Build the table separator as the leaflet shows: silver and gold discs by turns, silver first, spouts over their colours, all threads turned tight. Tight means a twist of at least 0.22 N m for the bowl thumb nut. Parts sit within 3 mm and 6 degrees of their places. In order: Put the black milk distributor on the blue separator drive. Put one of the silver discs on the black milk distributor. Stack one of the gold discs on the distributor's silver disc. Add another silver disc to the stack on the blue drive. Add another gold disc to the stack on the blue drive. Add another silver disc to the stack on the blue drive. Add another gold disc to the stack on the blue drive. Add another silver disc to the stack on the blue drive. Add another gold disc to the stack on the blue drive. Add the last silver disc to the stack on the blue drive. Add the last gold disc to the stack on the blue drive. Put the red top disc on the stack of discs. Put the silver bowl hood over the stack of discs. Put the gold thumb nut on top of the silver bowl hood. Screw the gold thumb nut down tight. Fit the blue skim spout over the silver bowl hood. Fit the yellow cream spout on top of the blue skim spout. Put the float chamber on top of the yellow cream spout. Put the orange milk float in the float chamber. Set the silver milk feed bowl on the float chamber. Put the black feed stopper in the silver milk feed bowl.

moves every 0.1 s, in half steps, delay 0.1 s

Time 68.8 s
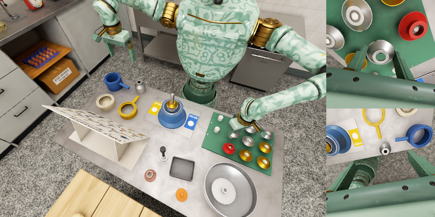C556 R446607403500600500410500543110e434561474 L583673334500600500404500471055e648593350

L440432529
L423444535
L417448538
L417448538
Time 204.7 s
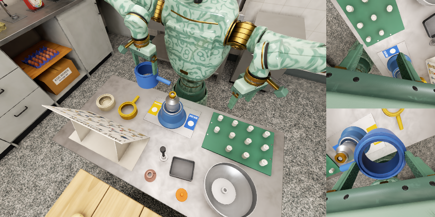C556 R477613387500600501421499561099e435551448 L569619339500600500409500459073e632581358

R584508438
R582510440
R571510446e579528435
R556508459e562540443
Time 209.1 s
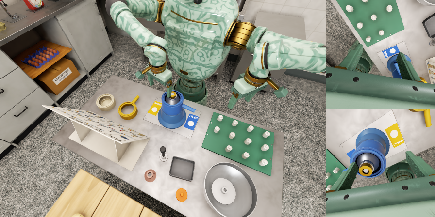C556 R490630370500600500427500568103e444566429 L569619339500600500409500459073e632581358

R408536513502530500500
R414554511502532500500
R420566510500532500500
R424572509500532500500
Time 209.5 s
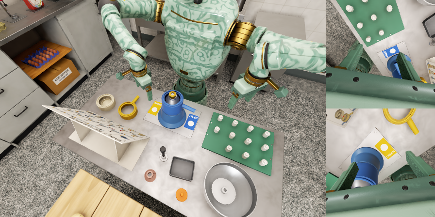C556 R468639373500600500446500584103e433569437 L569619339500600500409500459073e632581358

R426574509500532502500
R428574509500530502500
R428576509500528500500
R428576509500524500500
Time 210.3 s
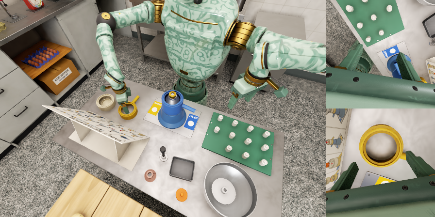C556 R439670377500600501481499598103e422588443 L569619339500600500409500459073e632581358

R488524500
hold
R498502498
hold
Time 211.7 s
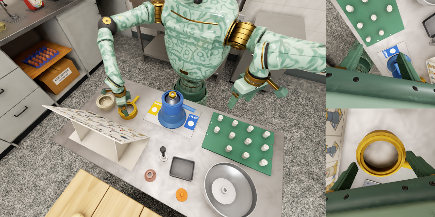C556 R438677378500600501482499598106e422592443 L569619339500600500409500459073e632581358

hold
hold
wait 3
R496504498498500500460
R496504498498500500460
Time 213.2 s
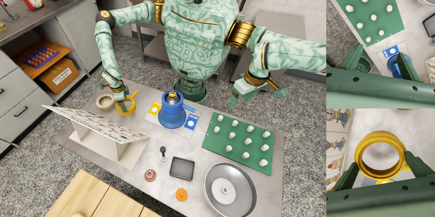C556 R438663378500600499480501598099e421585446 L569619339500600500409500459073e632581358

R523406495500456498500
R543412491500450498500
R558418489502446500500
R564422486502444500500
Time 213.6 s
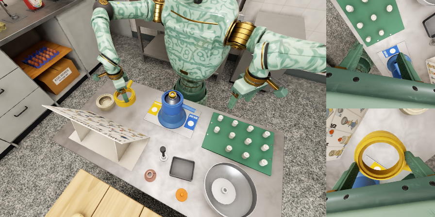C556 R443642377500600499451501587099e422575447 L569619339500600500409500459073e632581358

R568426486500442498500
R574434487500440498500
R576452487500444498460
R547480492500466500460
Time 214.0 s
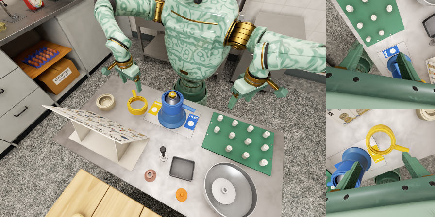C556 R459625374500600500419500558089e428568443 L569619339500600500409500459073e632581358

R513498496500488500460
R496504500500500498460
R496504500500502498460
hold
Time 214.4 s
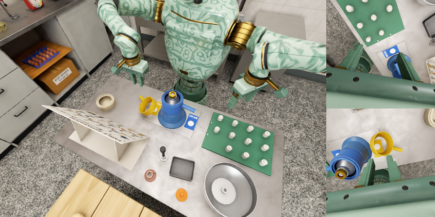C556 R465622373500600500411500545011e431567440 L569619339500600500409500459073e632581358

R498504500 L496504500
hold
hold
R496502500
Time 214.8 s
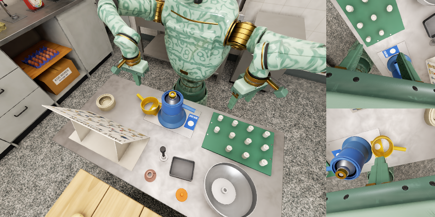C556 R466622373500600500411500545000e431567440 L569619339500600500409500459073e632581358

hold
hold
R507526511500482500528
R519552525500466500500
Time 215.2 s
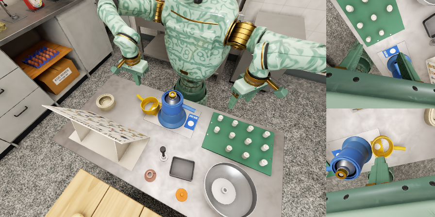C556 R466622374500600500410500544000e431567440 L569619339500600500409500459073e632581358

R528570532500458500500 L494502499
R532578536500454498500
R533580538500452498500
R533580538500450498500
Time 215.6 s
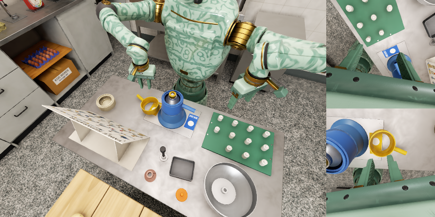C556 R473638381500600500401500513028e427575440 L569619339500600500409500459073e632581358

R533582540500448500500
R531582538498448500500
R527586530500450498500
R520588521500454498500
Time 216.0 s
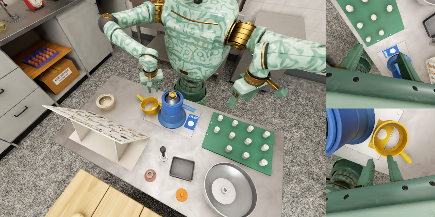C556 R480655389499600500404499473028e425588440 L569619339500600500409500459073e632581358

R509578511500458498500
R501564506500462498500
R496538501498478500500
R496514500
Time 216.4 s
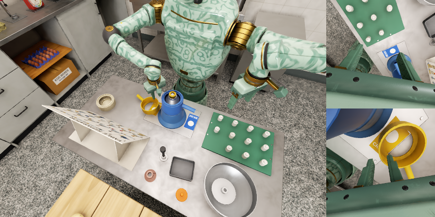C556 R482670391500600501416500446028e425601439 L569619339500600500409500459073e632581358

R496504498500500500500
hold
R498502500
R498504500498500498500
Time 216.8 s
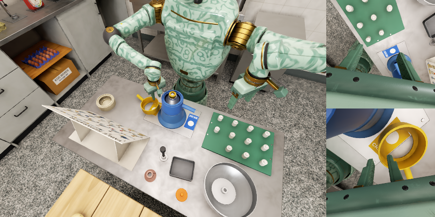C556 R482671391500600500416500445028e425603439 L569619339500600500409500459073e632581358

R498516502495500491500
R498526504492500485500
R498530500492500485500
R502530498495500489500
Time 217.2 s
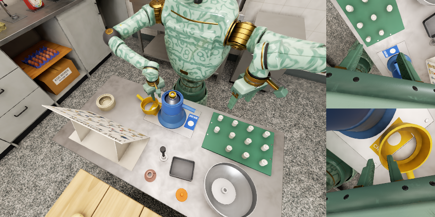C556 R482673392505600497416503445028e423606443 L569619339500600500409500459073e632581358

R502530498
R500528498
R498518498
hold
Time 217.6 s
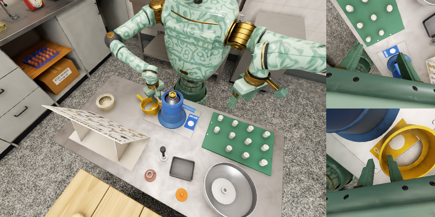C556 R483679391510599495417505445028e423612445 L569619339500600500409500459073e632581358

R498504500
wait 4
R496502500
hold
hold
hold
R496504500498500500472 L496502500500500500533
hold
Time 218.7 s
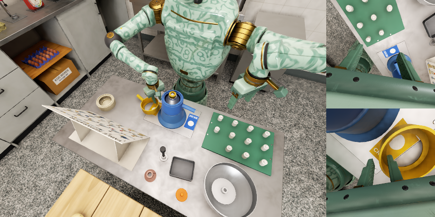C556 R483679391510599495417505445028e423612445 L569619339500600500409500459073e632581358

hold
hold
R496486500 L479498503
R496454501 L454492514502500500500
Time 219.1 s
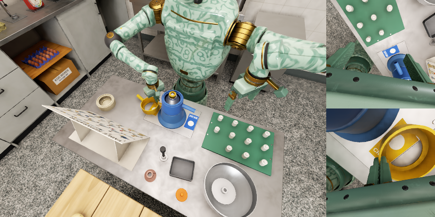C556 R483680391510599494417505445002e423612445 L569619339500600500409500459106e632581358

R492426501e502448482 L441488521505500505500
R490408501 L447490520512498514500
R492410501500500496500 L458494515516498520500
R496424500497500492500 L462494513518498520500
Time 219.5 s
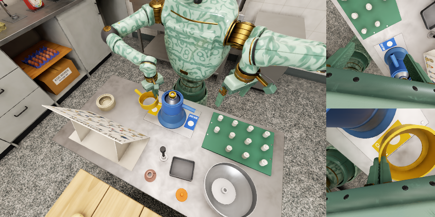C556 R482664392510599493416505445002e421603446 L559616343495600505409498458106e626578355

R496438498492500485500 L460492515520498521500
R497450496486500480500 L458492517519498523500
R499456496484500480500 L458492515519498523500
R500458496485500478500 L460492515519498523500
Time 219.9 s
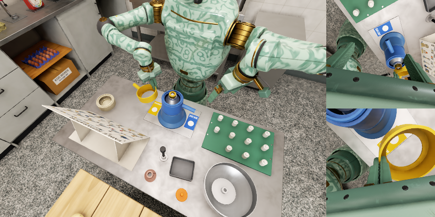C556 R482649392520597487417509445002e417597451 L551614346480596518411489456106e626580354

R500458496483500476500 L460490515521498525500
R500458496481500475500 L458490515521498527500
R502456496481500475500 L458490515521498527500
R504456497481500473500 L460490515521498527500
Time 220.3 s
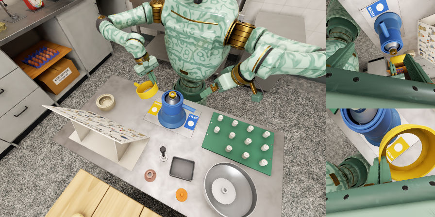C556 R483640391536590475419516443002e412599461 L543612350463587531414480453106e626582354

R504456497481500471500 L460490515523498527500
R504456497481500471500 L460488515523498527500
R506456497481502471500 L460488515523498527500
R506454497479502471500 L460488515523498529500
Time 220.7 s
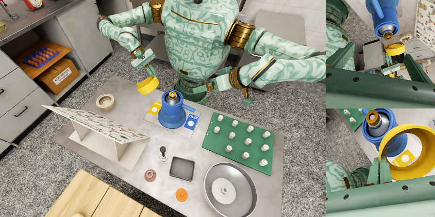C556 R485629391552577463423523440002e410603469 L535609353446572544420472448106e627585354

R506454497479500471500 L462488513523498529500
R506452497479500471500 L462488513523498527500
R508454497479500471500 L460486513521498527500
R508454499479500473500 L460486513521498527500e517510510
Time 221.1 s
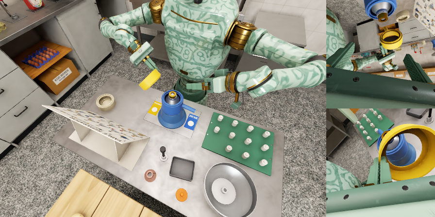C556 R487618390566558452429530436002e409608476 L527606356433551553427465441106e627588353

R506454501479500473500 L462488513519496525500
R506454501481500473500 L464488514519496525500
R506454501481500473500 L464488514519498523500
R506456499483500476500 L464488512517498522500
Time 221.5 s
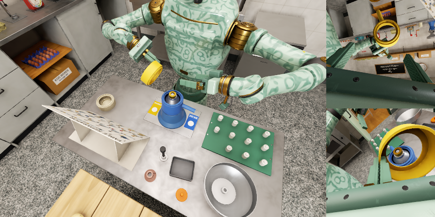C556 R490607390576536445435533432002e410614480 L519602359424529558436461434106e626590352

R504458500483500476500 L464490512515498522500
R502462500485502478500 L466490514515498522500
R500468500485502478500 L457492521514498518500
R498476500485500478500 L444494529510498513500
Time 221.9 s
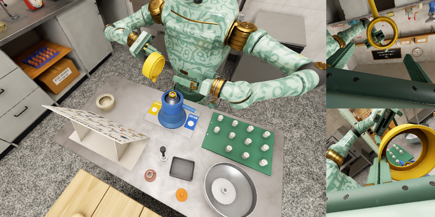C556 R492597390580515442441535428002e412620481 L512599362420509559443459429106e622594350

R496486500488500482500 L437496538507500507500
L436500540e475502489
L452502532e487498494
R492504501 L476502515e508500503
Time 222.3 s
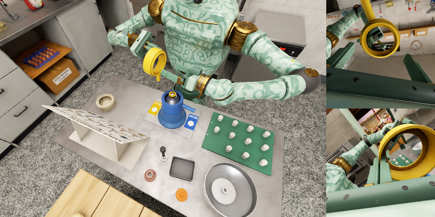C556 R493593391581500441445536425002e414626481 L500598370419500559446460426106e613595346

R492504499500500500500 Le523502509
hold
hold
hold
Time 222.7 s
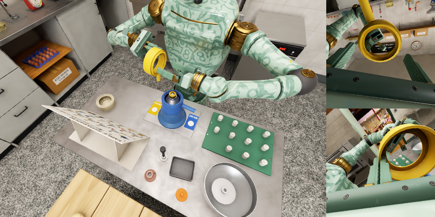C556 R493593391581500441445535425002e414626481 L498598372419500559446460426106e610595345

hold
L492506499
hold
hold
hold
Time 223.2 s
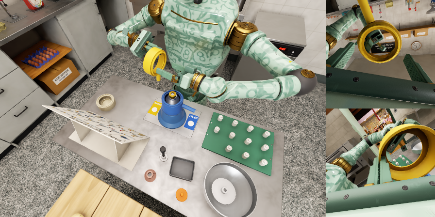C556 R493593391581500441445535425002e414626481 L497598372419500559446460426106e610595344

L485506510
L473508519502500502500
L471506519
L474504515
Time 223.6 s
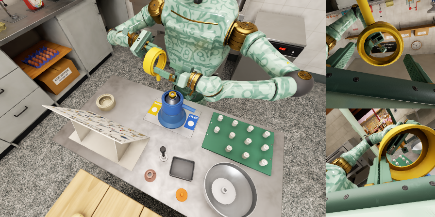C556 R493593391581500441445535425002e414626481 L494599374419499559446460426106e608596344

L478502513
L480502512
L485502506
hold
